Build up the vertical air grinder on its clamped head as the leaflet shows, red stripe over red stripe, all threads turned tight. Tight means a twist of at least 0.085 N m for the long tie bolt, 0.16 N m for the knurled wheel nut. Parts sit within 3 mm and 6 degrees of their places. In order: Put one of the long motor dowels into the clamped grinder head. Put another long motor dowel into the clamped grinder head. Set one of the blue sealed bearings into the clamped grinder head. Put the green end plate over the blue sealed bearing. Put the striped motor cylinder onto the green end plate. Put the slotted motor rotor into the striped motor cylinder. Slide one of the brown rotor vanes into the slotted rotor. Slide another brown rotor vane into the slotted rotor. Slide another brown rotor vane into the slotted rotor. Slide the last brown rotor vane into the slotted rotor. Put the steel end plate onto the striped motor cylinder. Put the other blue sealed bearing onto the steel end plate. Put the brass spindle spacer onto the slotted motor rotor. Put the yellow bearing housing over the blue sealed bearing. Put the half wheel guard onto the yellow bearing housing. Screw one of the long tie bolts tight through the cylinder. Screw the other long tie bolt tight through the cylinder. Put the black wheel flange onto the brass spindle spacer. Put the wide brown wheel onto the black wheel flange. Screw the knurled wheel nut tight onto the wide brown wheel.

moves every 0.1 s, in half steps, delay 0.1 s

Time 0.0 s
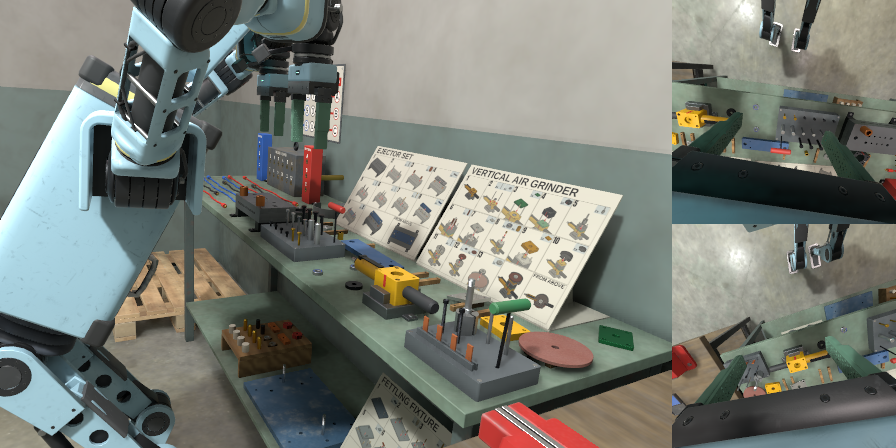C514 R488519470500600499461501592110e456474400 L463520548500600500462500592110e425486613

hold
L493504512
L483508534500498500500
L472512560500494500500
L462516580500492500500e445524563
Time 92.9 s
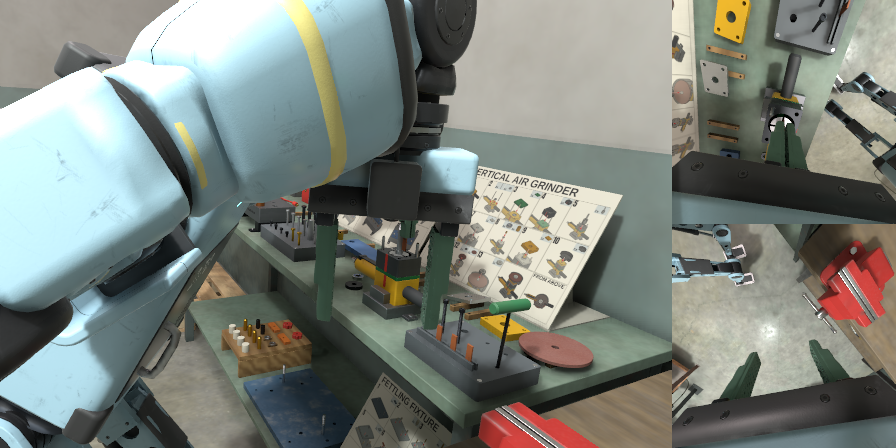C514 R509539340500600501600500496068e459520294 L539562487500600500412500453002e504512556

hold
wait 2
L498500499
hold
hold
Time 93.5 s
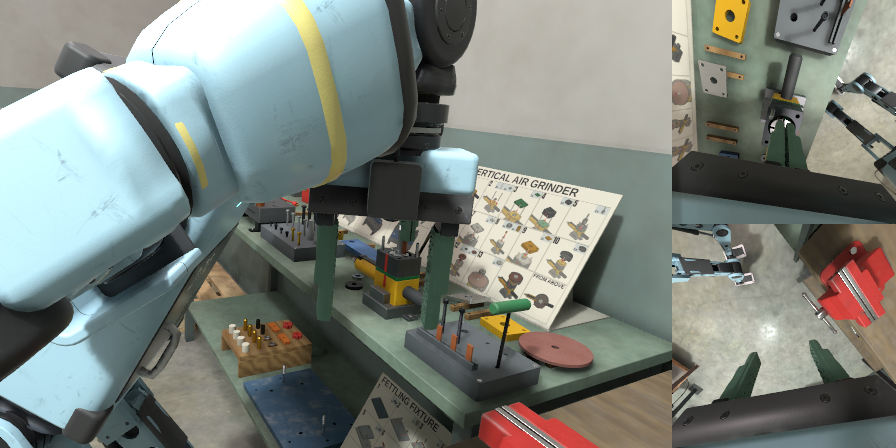C514 R509539340500600500600500496068e459520294 L539563487500600500412500453002e504513556

hold
L500502500
L500506500
L500508500
L500510500
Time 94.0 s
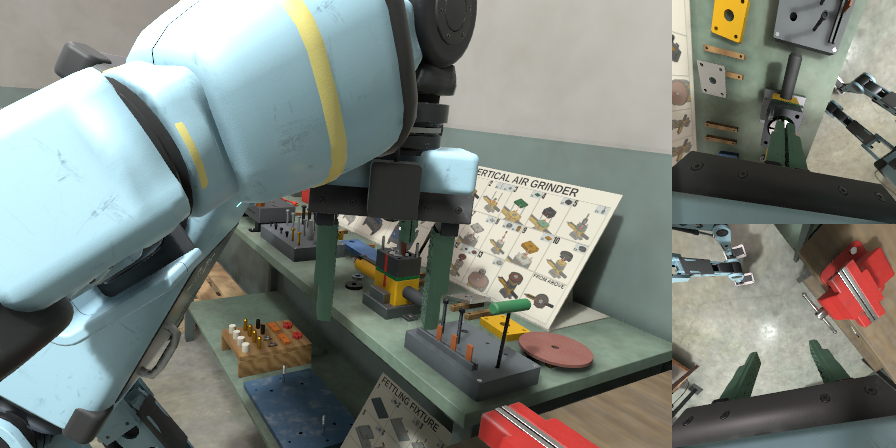C514 R509539340500600500600500496068e459520294 L539564487500600500412500453002e504514556

L500508500
hold
hold
L500516500
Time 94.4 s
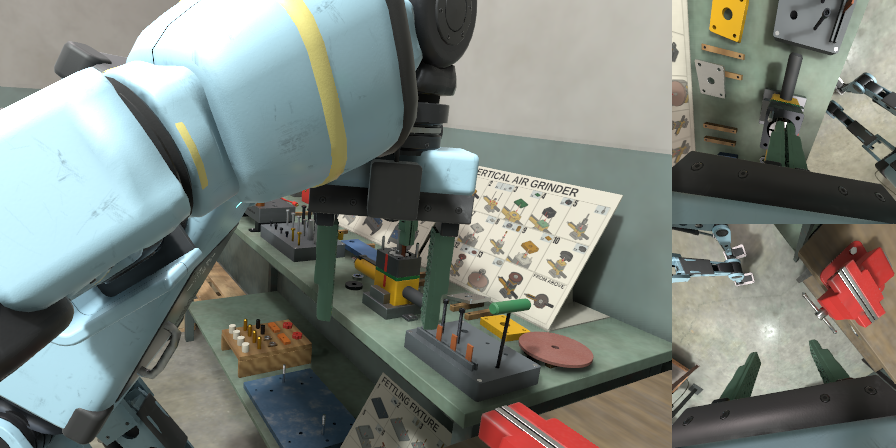C514 R509539340500600500600500496068e459520294 L539565487500600500412500453002e504514556

L500530500
L500530500
L500520500
hold
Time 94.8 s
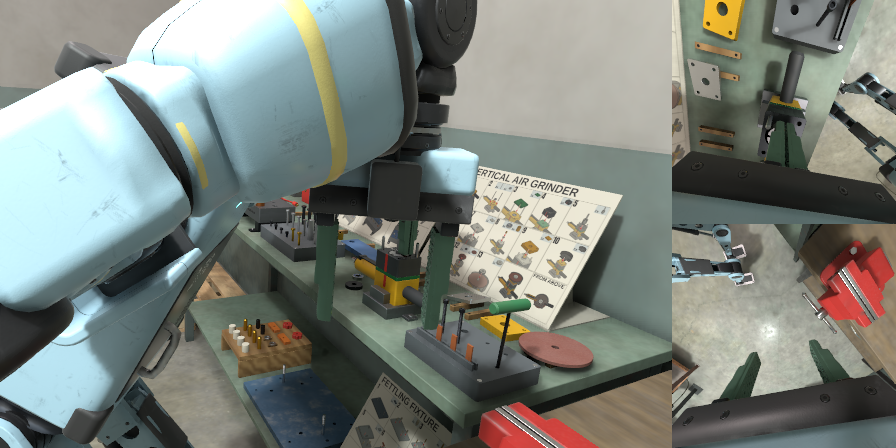C514 R509539340500600500600500496068e459520294 L539570487500600500412500453002e505516557

hold
L500500500
hold
L500500500499498502509
hold
L500500500500500500500
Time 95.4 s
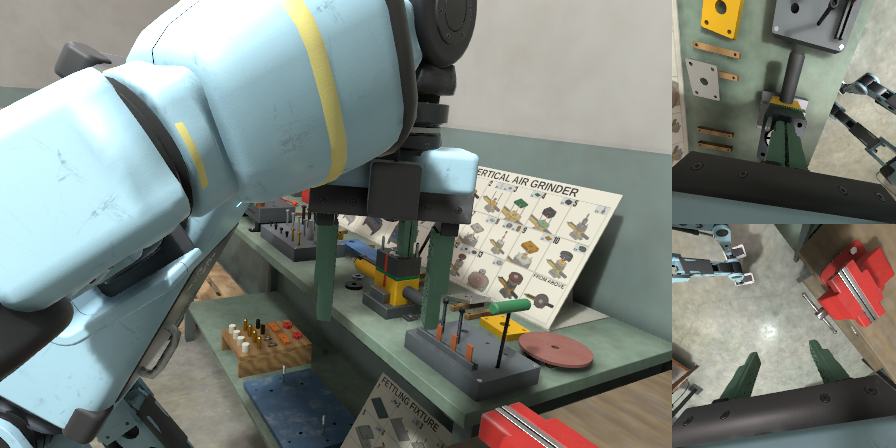C514 R509539340500600500600500496068e459520294 L539571487500600500412500452002e505517557

L500500500500500500509
L500500500500500500510
L500500500500500500507
hold
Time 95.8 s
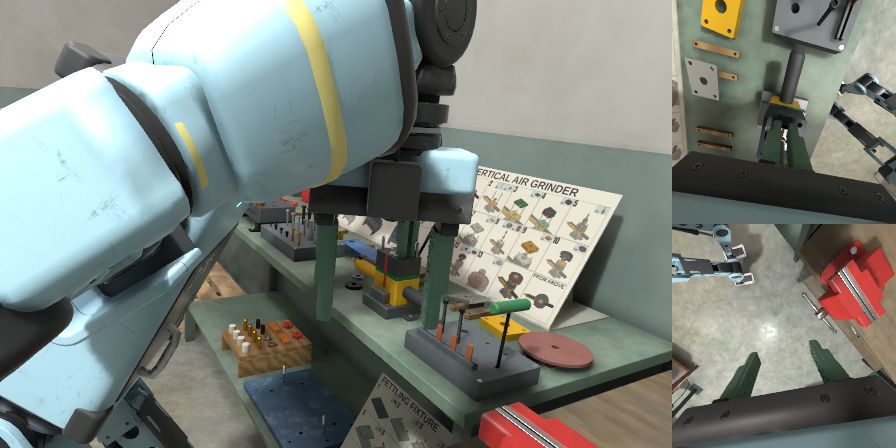C514 R509539340500600500600500496068e459520294 L539571487500600500412499452013e505517557

hold
hold
hold
hold
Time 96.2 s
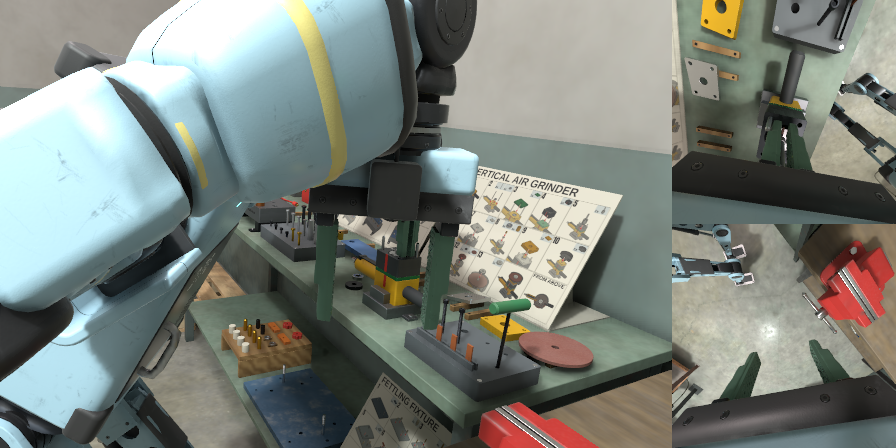C514 R509539340500600500600500496068e459520294 L539571487500600500412500452009e505517557

hold
L502486484
L507474464500500500503
L512482432e540476444
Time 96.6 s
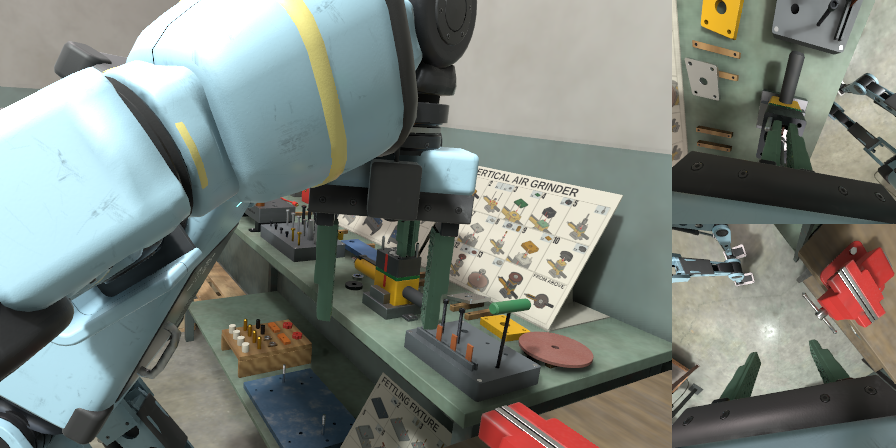C514 R509539340500600500600500496068e459520294 L539570486500600499412499452009e506516556

L517498406500502500504
L520506394
L520508392
L518508392501500498500
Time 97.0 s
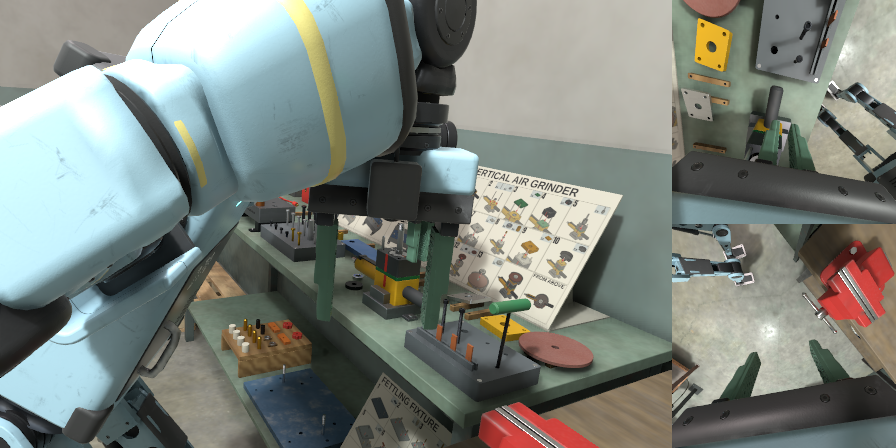C514 R509539340500600500600500496068e459520294 L542568467499600500412499453014e516513541

L517512395e536494400
L516526410
L513540428498500499503
L509544457
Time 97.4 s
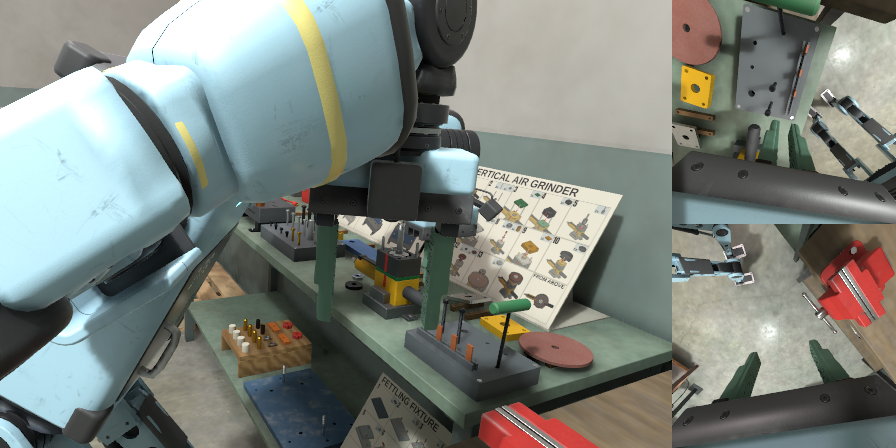C514 R509540339500600500600500496068e459520294 L546571445500600500412500453014e524513520

L506536479
L500520494
hold
L500500500
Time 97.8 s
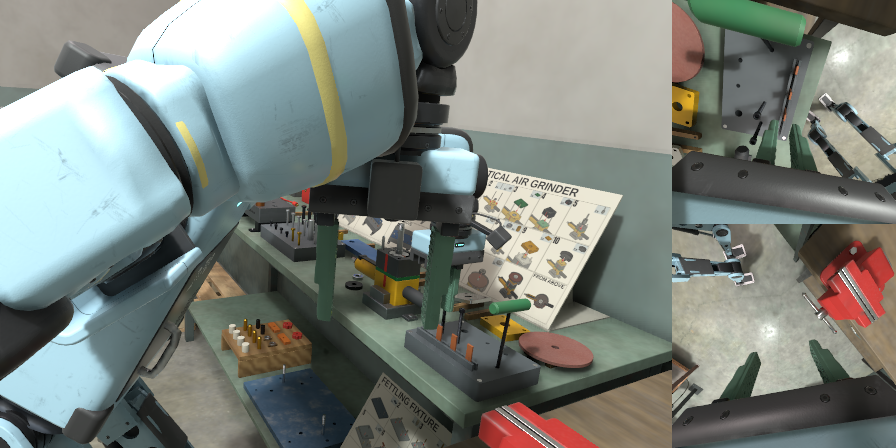C514 R509539340500600500600500496068e459520294 L547579439500600500412500453017e527517513

hold
L502504501
L500516500
L500530500
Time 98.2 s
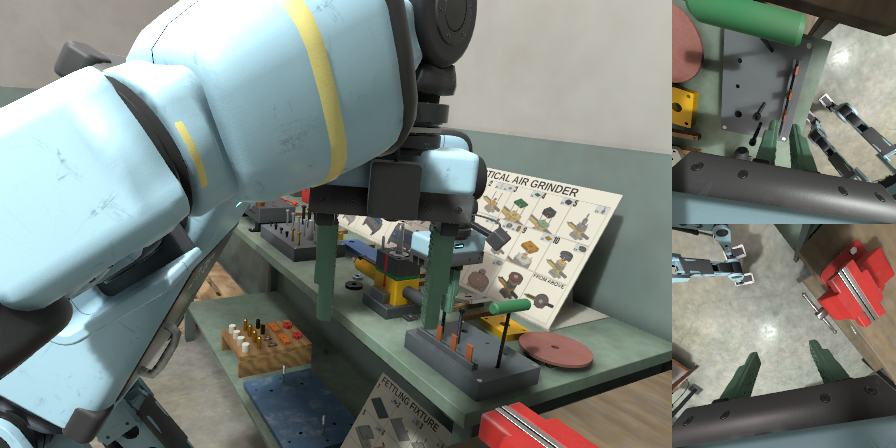C514 R509539340500600501600500496068e459520294 L547579439500600500412500453017e527517514

L500532500
L500526500
L500514500
hold
